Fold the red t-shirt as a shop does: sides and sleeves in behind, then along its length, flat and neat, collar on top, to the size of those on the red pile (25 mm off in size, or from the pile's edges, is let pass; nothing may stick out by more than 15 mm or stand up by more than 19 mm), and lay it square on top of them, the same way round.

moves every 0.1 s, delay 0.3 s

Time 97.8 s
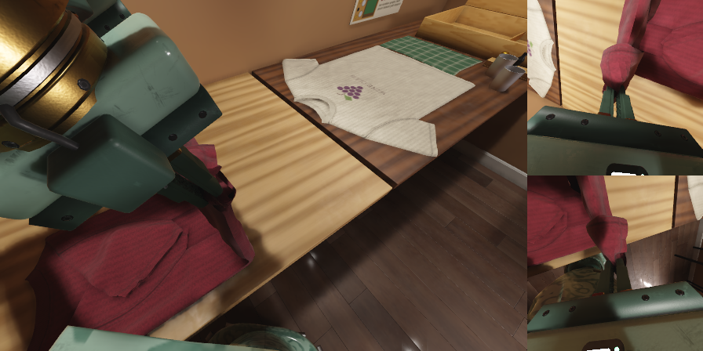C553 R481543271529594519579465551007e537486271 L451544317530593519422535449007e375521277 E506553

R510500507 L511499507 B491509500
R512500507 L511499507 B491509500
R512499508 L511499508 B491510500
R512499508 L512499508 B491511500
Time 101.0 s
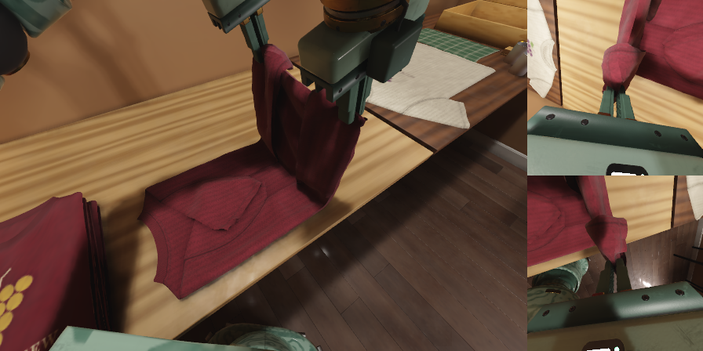C553 R526543304530594519578465551007e579487270 L495544350530594519422535449007e422517303 E506553

R512499508 L511499508 B491511500
R511499507 L510499507 B491510500
R510500507 L511499507 B492509500
R510500506 L511499507 B492509500
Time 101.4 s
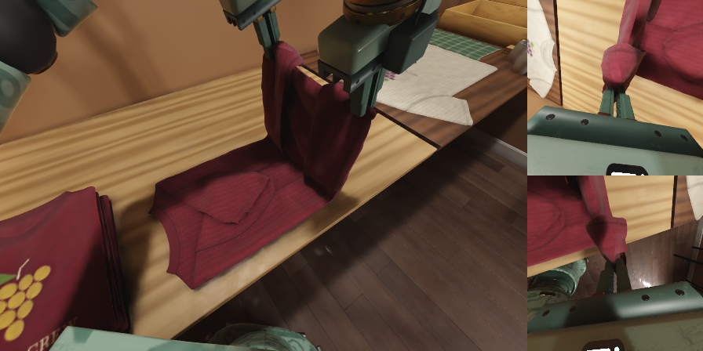C553 R531543308529594519579465551007e582488269 L501544354530594519422535449007e429517304 E506553

R510500506 L510499506 B492509500
R508499506 L508499506 B492508500
R508499505 L508499505 B493507500
R508499505 L508499505 B494507500
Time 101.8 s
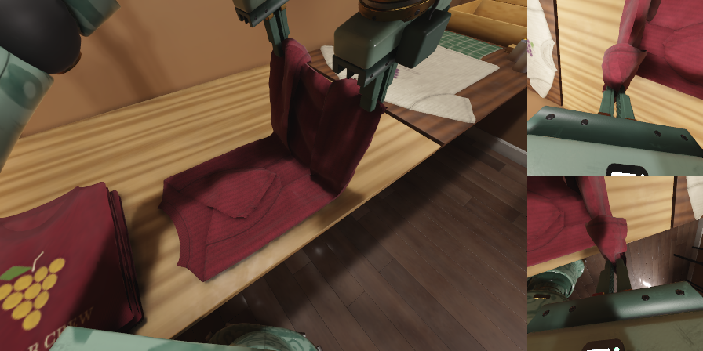C553 R536543311530594519578465551007e585489269 L505544357530594519422535449007e436517304 E506553

R508500505 L508499505 B494507500
R506499505 L506499504 B494506500
R505499503 L506498503 B495505500
R505499503 L506499503 B496505500
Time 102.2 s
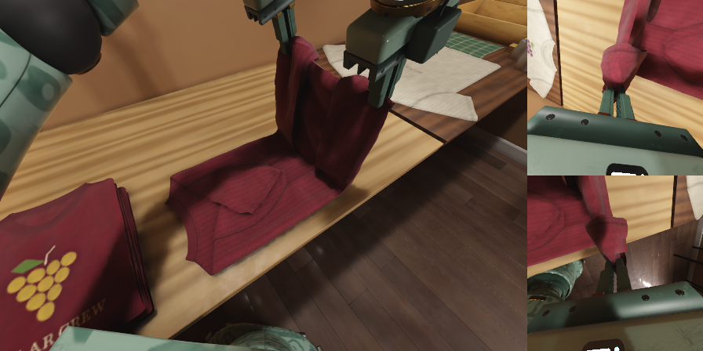C553 R539543313529594519579465551007e587490268 L509544360530594519422535449007e442517303 E506553

R505500503 L505500504 B496504500
R504500503 L503500503 B497504500
R504499501 L503499501 B497503500
R503499501 L503499501 B498502500
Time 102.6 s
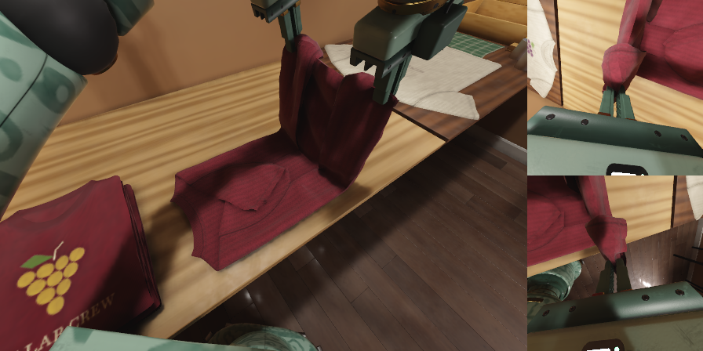C553 R542543315529594519578465551007e588490268 L511544362530593519422535449007e447516303 E506553

L502499501 B498502500
R501500500
L500499500
hold
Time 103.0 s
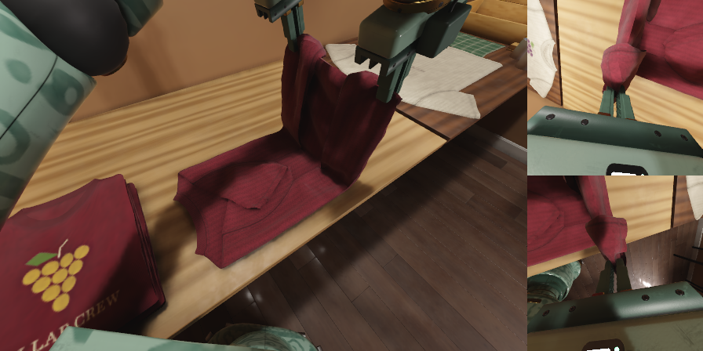C553 R544543317530594519578465551007e589490267 L513544363530593519422536449007e450516302 E506553

hold
R500499499
hold
hold
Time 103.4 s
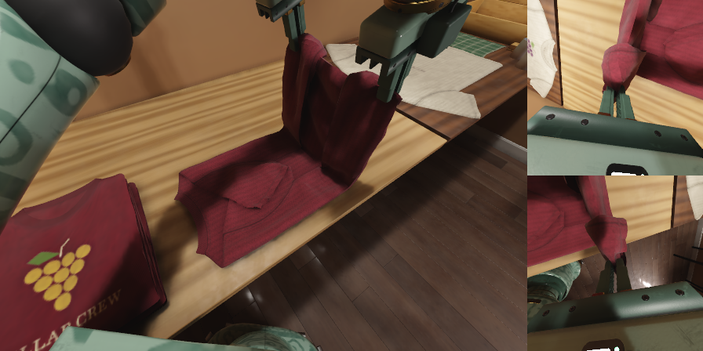C553 R544543317530594519578465551007e589490267 L513544363530593520422536449007e451516302 E506553

hold
hold
hold
hold
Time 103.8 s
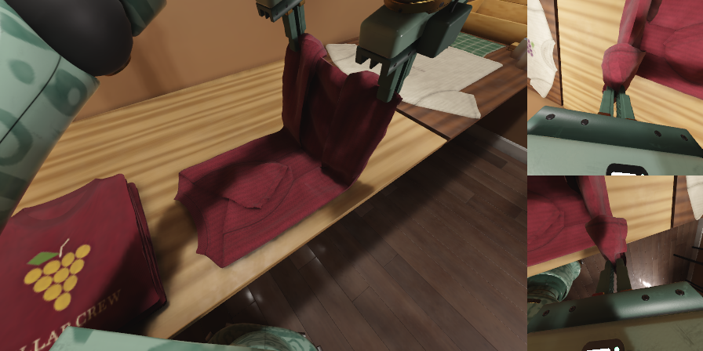C553 R544543317530594519578465551007e589490267 L513544363530593520422536449007e451516302 E506553

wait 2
R486505491501500499500 L486504491501500499500
R472510482502500497500 L472510483502500497500
R464513479502500496500 L463514479502500496500
R466514480502500496500 L465515479502500496500
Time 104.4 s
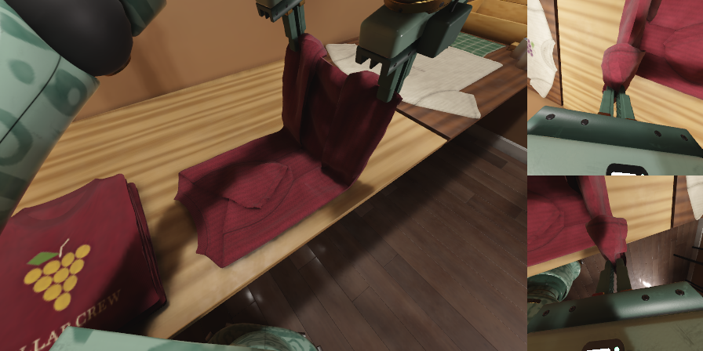C553 R543543316530594519579465551007e589490267 L513544363530593520422536449007e450516302 E506553

R472516481502500497500 L471517480502501497500
R473517482502500497500 L472518481501501497500
R473518483502500497500 L473519483501500497500
R474520484502500497500 L474520484501500497500
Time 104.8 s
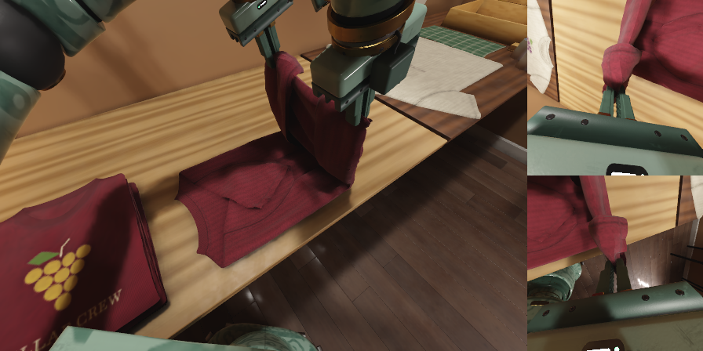C553 R530549308535591522576459550007e580490272 L499550355534591524424542450007e426522305 E506553

R476522485502500498500 L476522485501500497500
R478524486502500498500 L477524486501501497500
R479524487502499498500 L479525487502501497500
R480524487502499497500 L480525487502500497500
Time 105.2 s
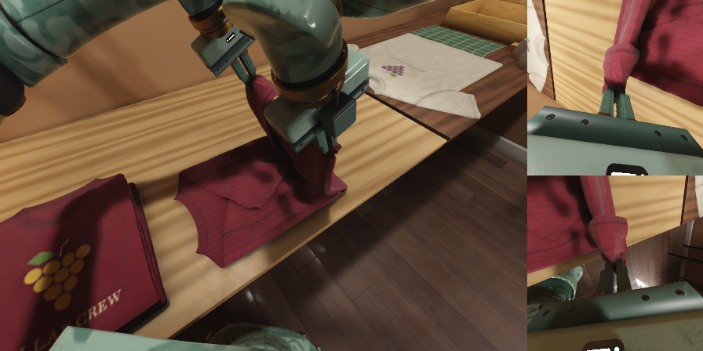C553 R519557302539589525574454548007e569491277 L488558348538589526426546451007e409529302 E506553

R481524487501500497500 L481524488501500497500
R481523488502500498500 L481523488501500497500e476513484
R482522489501500499500 L481522489501500498500
R482522488501500499500 L482522489
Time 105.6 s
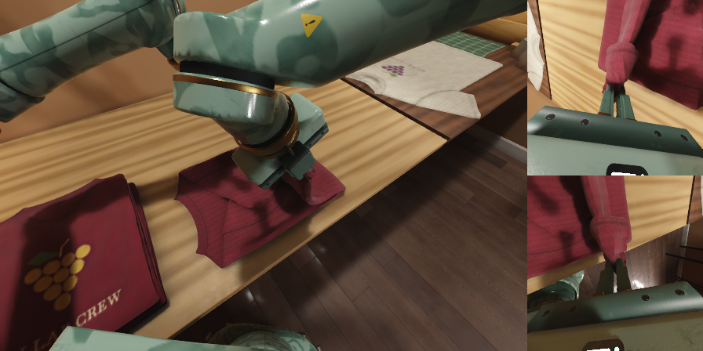C553 R510568297543586528572449547007e557496282 L479569343542586528428551453007e396538296 E506553

R483521489 L483521489501500499500
R483521489 L484521489
R484520490500500499500 L484520489
R485520490 L485520490500500499500
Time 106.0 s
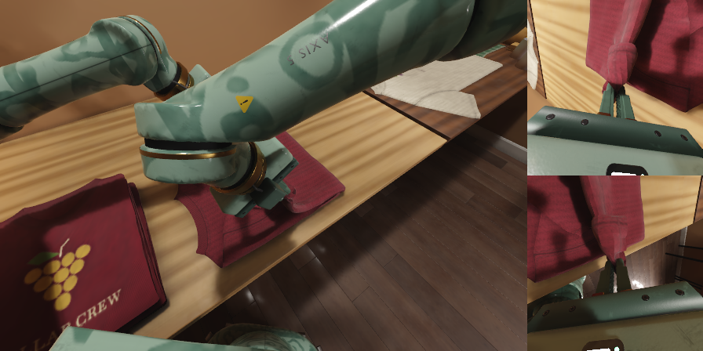C553 R502577292545585529571447546007e546502285 L472579339544585529429553454007e386544290 E506553

R486519490501500499500 L485519491
R487517491 L487517492
R492511494 L492511494
hold
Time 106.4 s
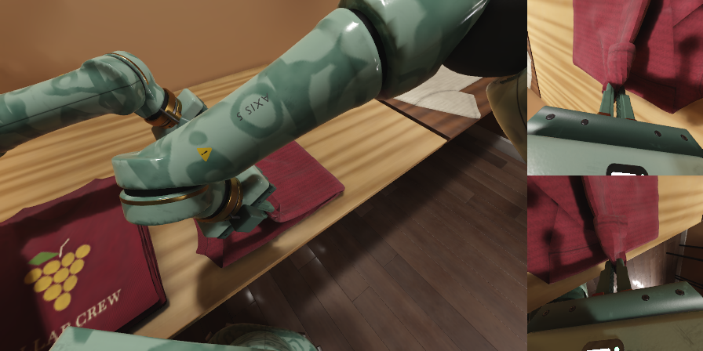C553 R496586288546584529570446546007e536509286 L465588334546584530430554454007e379548283 E506553

hold
hold
hold
hold
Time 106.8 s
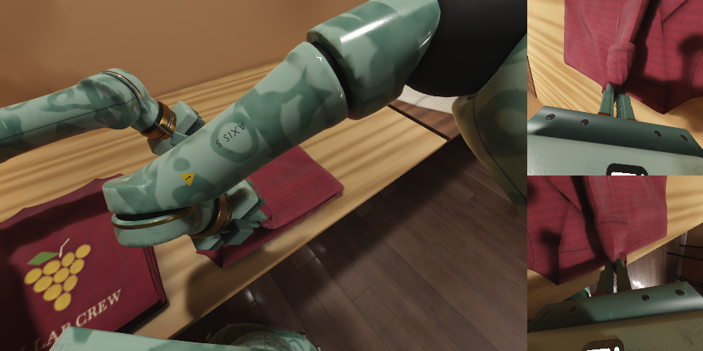C553 R493590286546583530570445545007e531512286 L462591333546584530430554454007e376550279 E506553

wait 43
R495505497 L495505497
R490510494 L490510494
R488512492 L488512493
R489511493 L489511493
R491510494e493517502 L491510494
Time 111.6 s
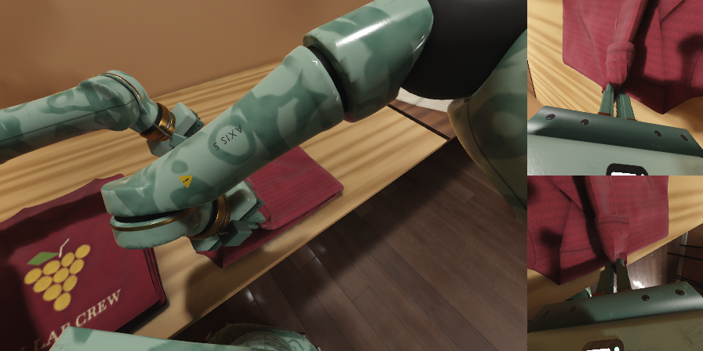C553 R492592286546584530570445546007e530513286 L461593332545584530430554454007e375550278 E506553

R493509495e497524505 L492509494
R493509495500499500500e499528506 L493509495
R495509496e499529505 L495508496
R497505497 L497504497
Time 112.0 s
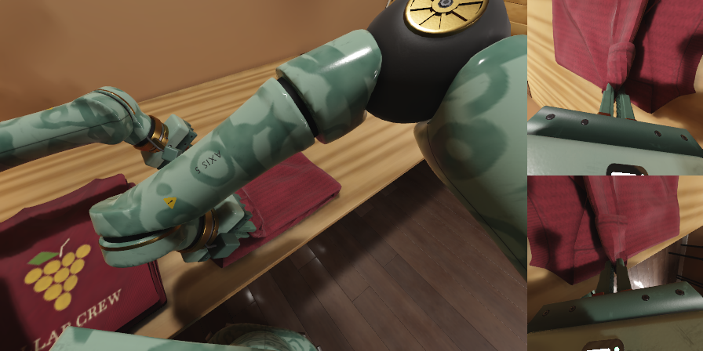C553 R487596283546584530570445545007e525518285 L457598330546584530430554454007e372551274 E506553

L499501499
hold
hold
hold
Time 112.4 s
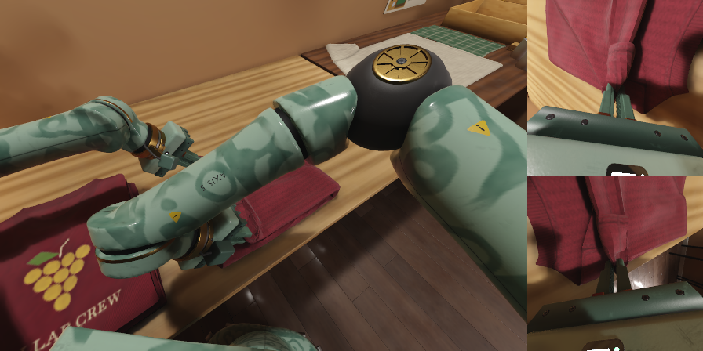C553 R486599282546584530570445546007e525528287 L455600328546584530430554454007e370552271 E506553

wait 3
R500500499499500502507 L500499499500500501508
R500499499499500503521 L501499499499500502522
R500499500498500503500 L501499500498500503500
R500500500498500503514 L500500500498500503514
R500500499498501503500 L500500500498500503500
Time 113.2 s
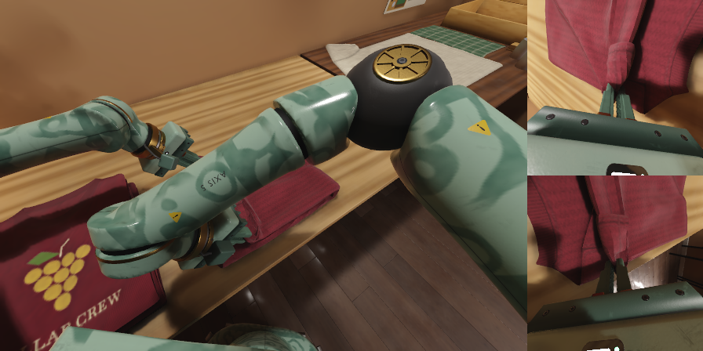C553 R486599282545584530570446546009e525528288 L455600328545584530430554454014e371552271 E506553

R500500499498501504500 L500500499498500504500
R499501499496500506500 L499500498496500506500
R498502498494499509500 L498501498494500509500
R497502497493500510500 L497502498493500511500
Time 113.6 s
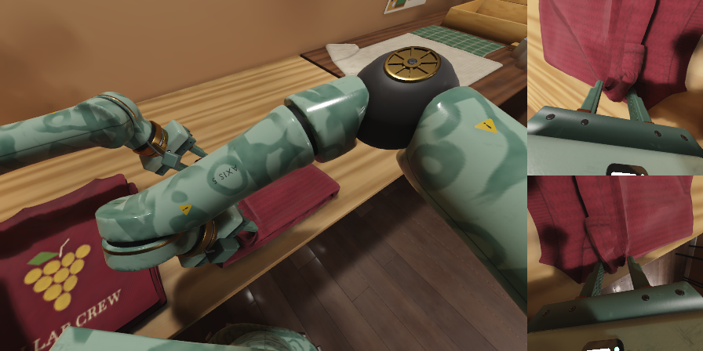C553 R486599282542587527573450547042e528529289 L455600328542587527427550453043e372551274 E506553

R497502497493500511500 L497502498493500511500
R496502497493500511500 L496503497493500511500
R496503496493500511500 L495503496493500511500
R494503495493500511500 L494503495493500511500
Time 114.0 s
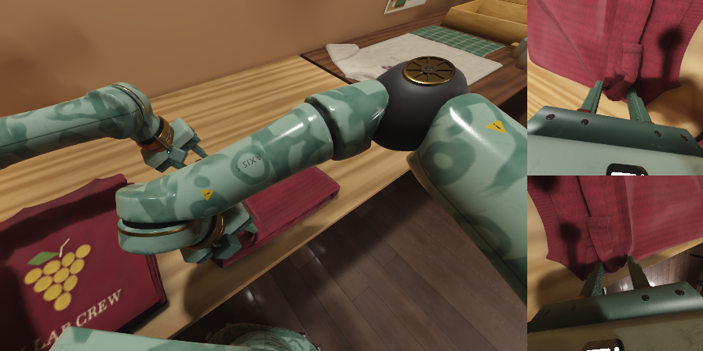C553 R485600281531593520578463551042e535533291 L454601328531593521422537449043e376550279 E506553

R491503493492500511500 L492502494493500511500
R488503491492500511500 L489503492492500512500
R488503491493500511500 L487503491492500511500
R492502494496500507500 L491501494496500507500
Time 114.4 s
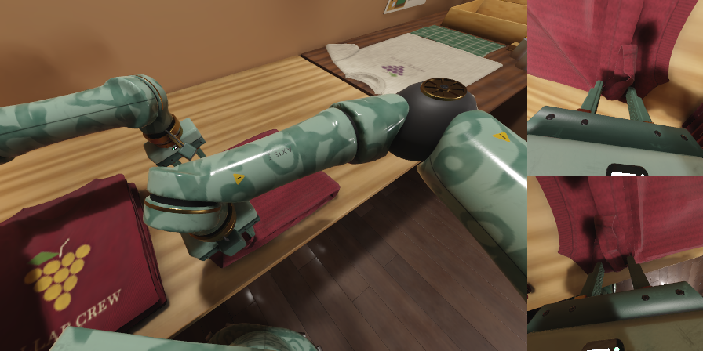C553 R483601280516598511582481554042e544540293 L452602326516598511418520446043e381548284 E506553

hold
hold
L500500500
hold
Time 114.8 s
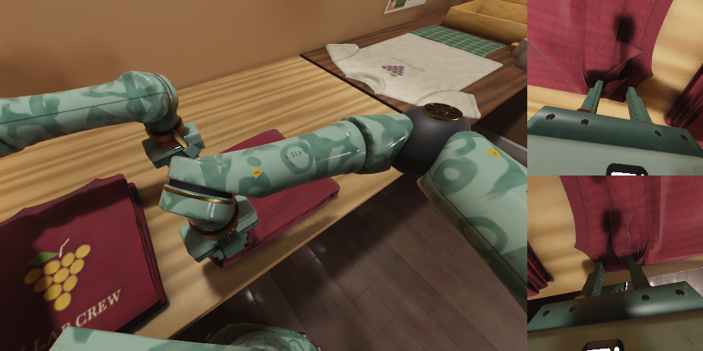C553 R478602277502600502584497555042e548547293 L447604324502600502416503445043e383545287 E506553

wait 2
R499500499 L499499499
R495500496499500501500 L495500496499500501500
R490500493 L491501493
R488501491e489507498 L488501491499500501500
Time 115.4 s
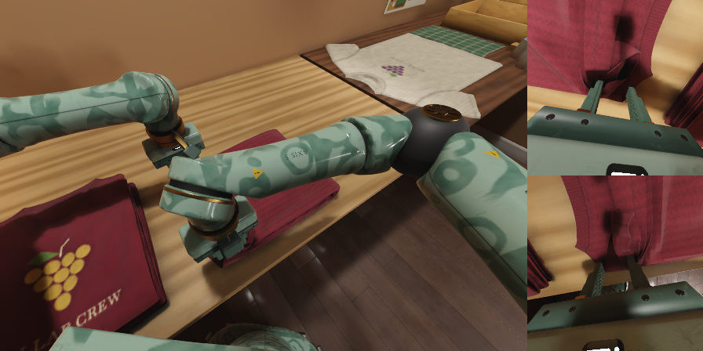C553 R478602277502600502584498555042e548547293 L447604324502600502416503445043e384545288 E506553

R487501491500501501500 L487501491
R487500491 L487500491
R487500491 L487500491500500501500
R487500491 L487500491
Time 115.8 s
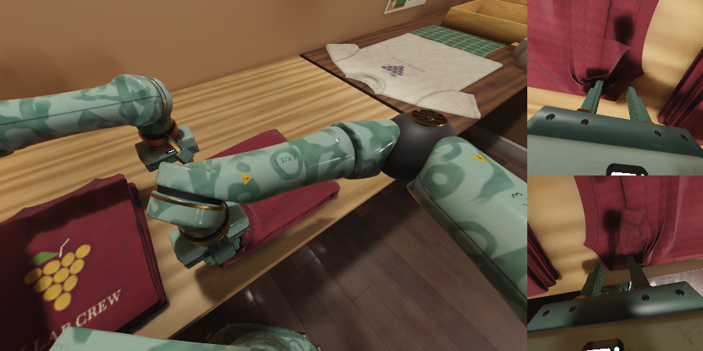C553 R474603274501600500584499555042e545548292 L443604321501600500416501445043e381545285 E506553

R488500491 L487500491
R492500494 L492500494
hold
hold
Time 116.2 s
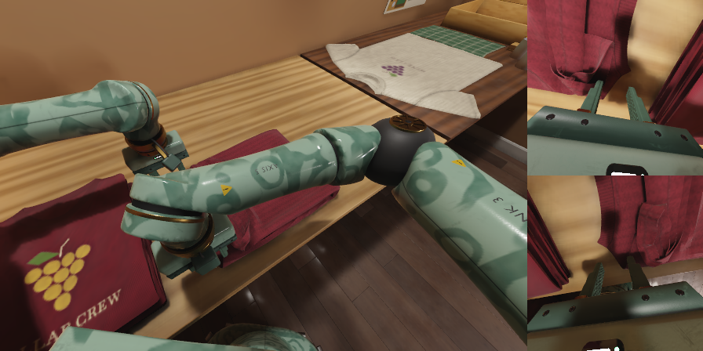C553 R469603271500600500584499554042e539550291 L438604317500600500416500445043e377545281 E506553

hold
hold
hold
hold
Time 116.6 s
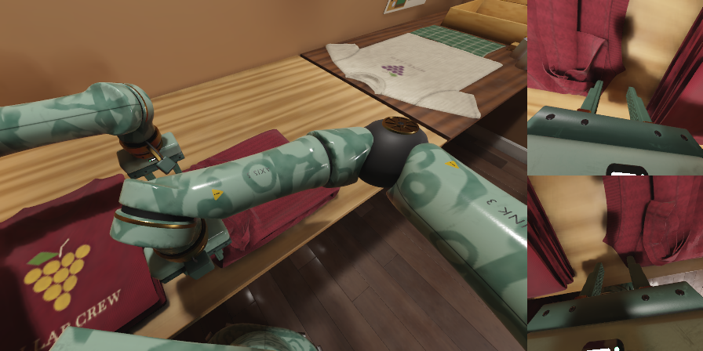C553 R467603270500600500584500554042e537550291 L437605316500600500416500445043e375545279 E506553

R502488501500500500494 L502488501500500500494
R504477503500500500488 L505477501500500500488
R506476506 L510475503
R509483509500500500490 L514482504500500500490
R515491515 L521491507
R522496521500500500490 L530496510500500500490
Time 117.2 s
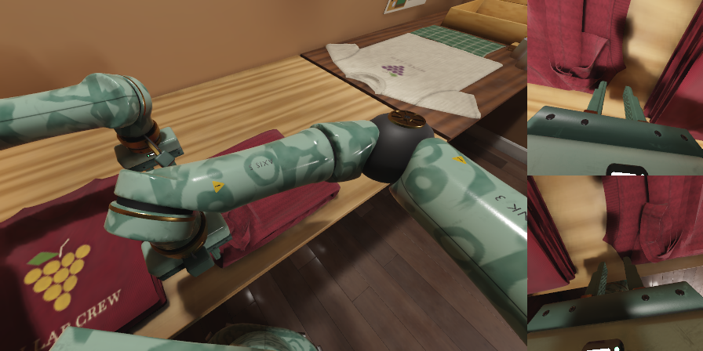C553 R468599270500600500584500554030e538547291 L437600317500600500416500445031e376543280 E506553

R531499527 L540498513
R536499531500500500490 L547498515500500500490
R536499530 L546499515
R532500527 L540500514
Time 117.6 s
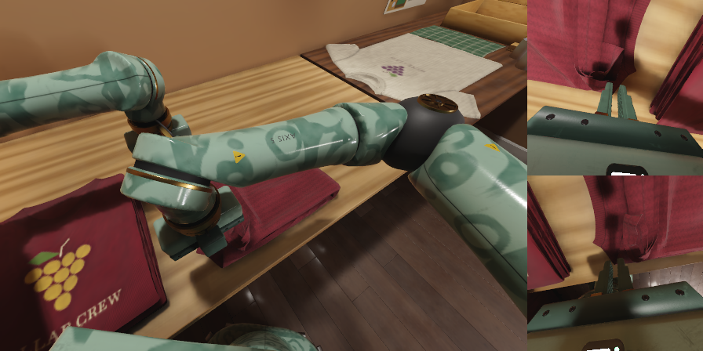C553 R474594276500600500584500554009e545543293 L446595320500600500416500445011e382541287 E506553

R526504521e527502498 L531504512
R520508516e520506497 L524508510
R515512511 L517512508
R511514507 L512514505
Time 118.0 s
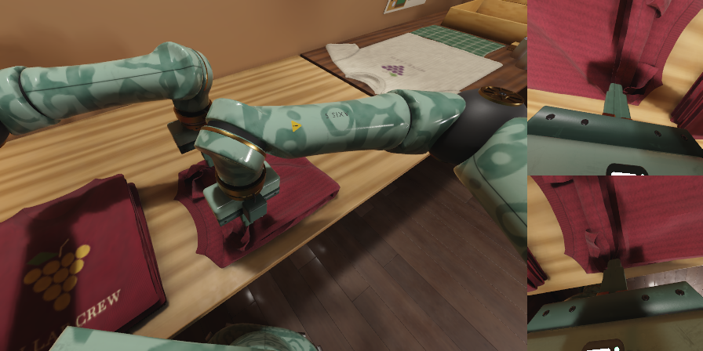C553 R488594289499600500584500554000e561541293 L464595326500600500416499445000e398540298 E506553

R505515503 L506514502
R500514500 L501513499
R497511498 L497511498
R495508496 L495509497
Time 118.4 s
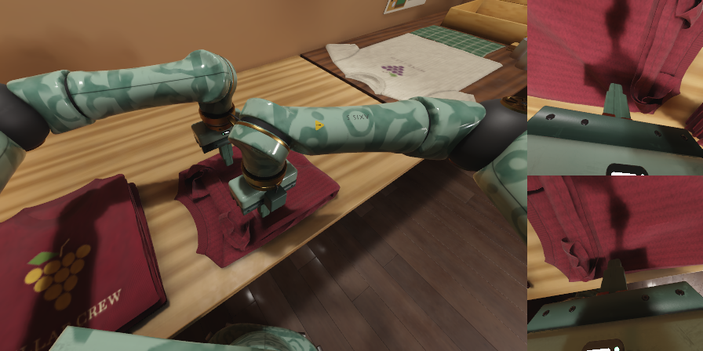C553 R495599294500600500584500554000e568544292 L472600330500600500416500445000e406543301 E506553

R492505493 L491505495
R488502491 L488502491
R484500489 L483500488
R481499487 L481500487
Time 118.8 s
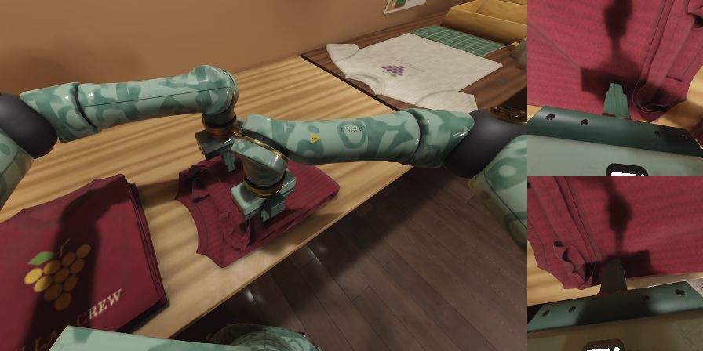C553 R495604294500600500584500554000e568547292 L472605329500600500416500445000e406547301 E506553

R481499487 L481500487
R482499488 L482499488
R482499488 L483499488
R483499488 L484499489
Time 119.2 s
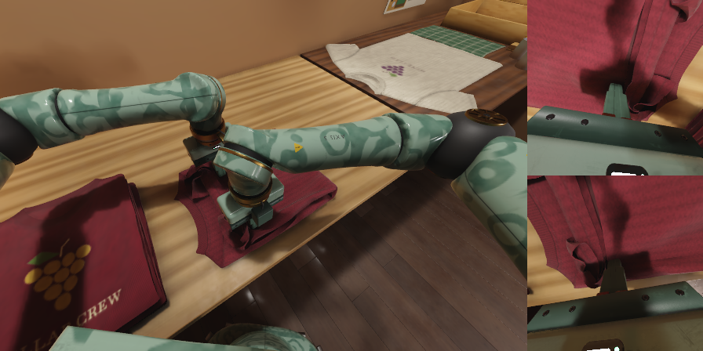C553 R489604290500600500584500554000e561548293 L465606325500600500416500445000e399547298 E506553

R489499492 L490499493
L496499497
hold
hold
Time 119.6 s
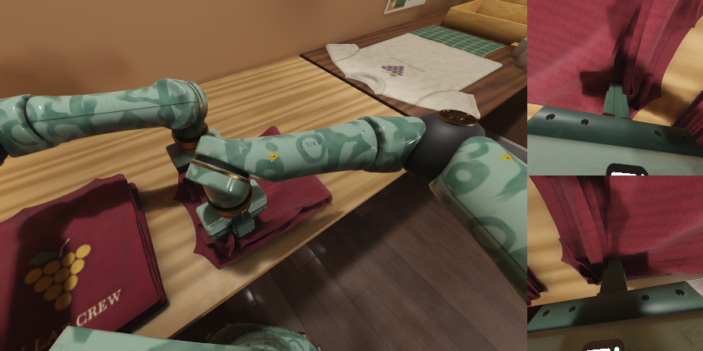C553 R481604285500600500584500554000e553549293 L458606321500600501416500445000e392547293 E506553

hold
hold
hold
hold
hold
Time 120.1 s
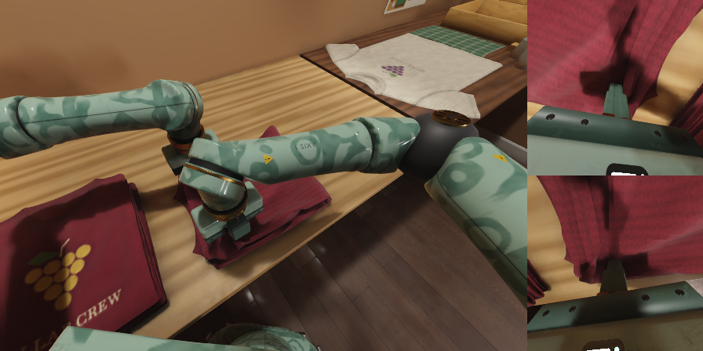C553 R480604285500600500584500554000e552549293 L457605320500600500416500445000e391546293 E506553

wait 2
R500493500 L500492499
R500485500 L500485499
R500480499 L500480499
R500478499 L500478500
R502476500 L501475501
R504473501 L501473503
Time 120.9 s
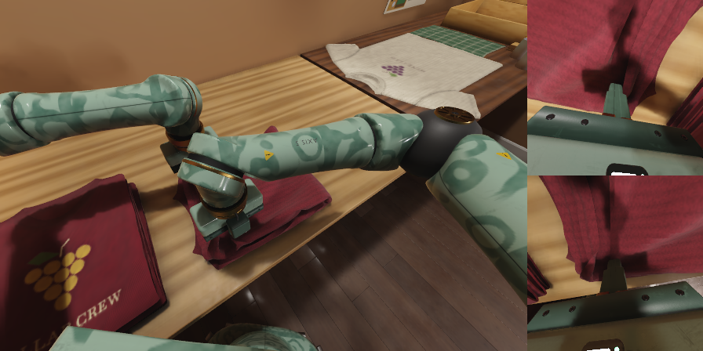C553 R480601285500600500584500554000e552547293 L457603320500600500416500445000e391545293 E506553

R506470501 L503471505
R507471500 L503471507
R505481500e504491500 L502480505
hold
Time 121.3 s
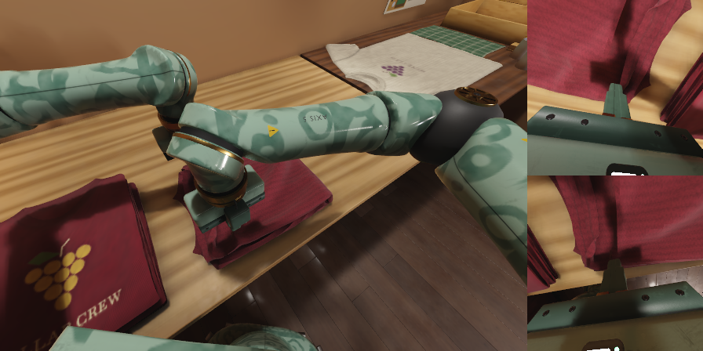C553 R481591285500600500584500554000e553541294 L458593321500600500416500445000e391539293 E506553

L500499500
R500500500
hold
hold
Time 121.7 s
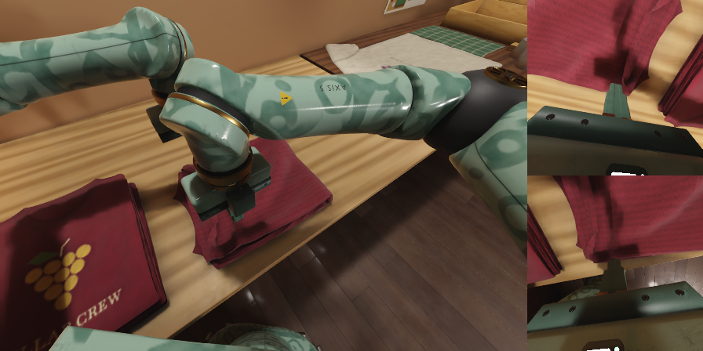C553 R483583285500600500584500554000e555536294 L458585323500600500416500445000e392534294 E506553

R514501508 L513501509
R529502516 L527502519
R537502520 L536502523
R537502520 L535502523
R535502519 L533502522
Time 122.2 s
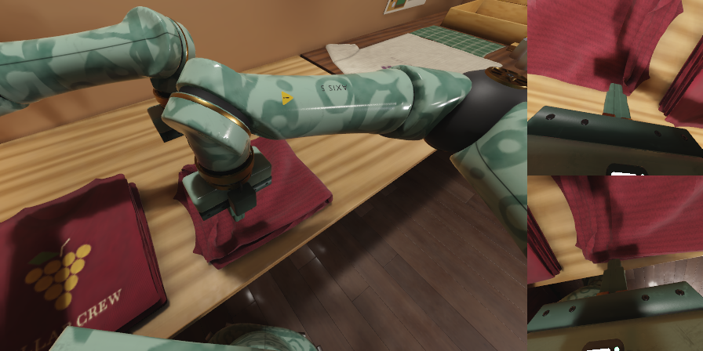C553 R485584286500600500584500555000e557536294 L460585324500600500416500445000e395534296 E506553

R535502519 L533502522
R535502520 L534502523
R535502520 L534501523
R535502520500500499500 L534501523
